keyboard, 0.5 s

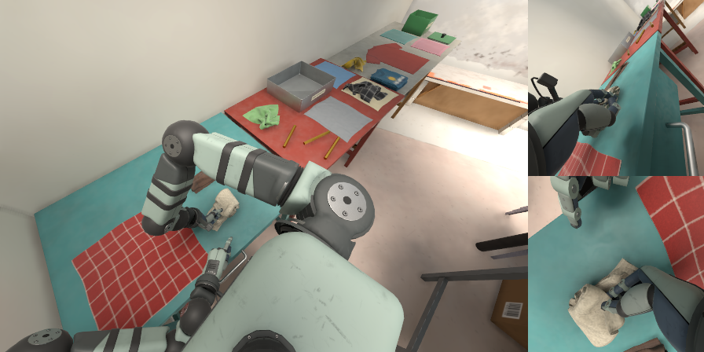R -172 662 240, 57 47 67, -30 88 -36, 2, tips 12 26 106, 18 40 105, 3 41 106, -11 39 102. L -131 659 92, 4 93 36, -10 36 -93, 0, tips 27 -65 80, 25 -93 102, 5 -34 53, -8 -32 49. Base. Head -52 58. Camera 1490, 0 85 53, 100 0 0

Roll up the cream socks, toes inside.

R> a2 r7 k1 e1 j1 z16 thumb -1 -30 5 index 2 30 5 middle -1 23 3 ring -1 25 2
